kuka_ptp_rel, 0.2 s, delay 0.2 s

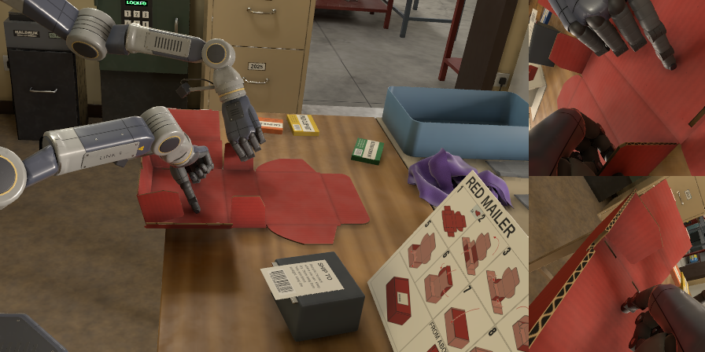R joints 22 42 -64 67 61 -51 -71, 566 -6 12, 39 0 -92, 2 100 1, 73, tips 14 -14 122, 15 106 123, 7 43 74, -10 41 66, -21 39 60. L joints 11 58 -46 38 59 -60 -90, 682 109 43, 42 19 -89, -3 98 20, 0, tips 18 -36 106, 20 -50 105, 7 -44 72, -10 -40 63, -21 -39 57. Torso joints 607. Base. Camera 549 -1104 675, 12 86 -49, 99 -9 9

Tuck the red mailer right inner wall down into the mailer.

R: PTP_REL {A1 0.07, A2 -0.04, A3 -0.02, A4 0.10, A5 -0.05, A6 -0.02, A7 0.03}
R: GRIP(58.7)
L: PTP_REL {A1 4.04, A2 -3.75, A3 -0.15, A4 8.67, A5 -0.91, A6 -2.28, A7 2.56}
L: SET_middle({middle_x 0.0, middle_y -0.4, middle_z -1.2})
L: SET_ring({ring_x 0.0, ring_y 0.0, ring_z -1.6})
L: SET_little({little_x -0.5, little_y 0.8, little_z -1.4})
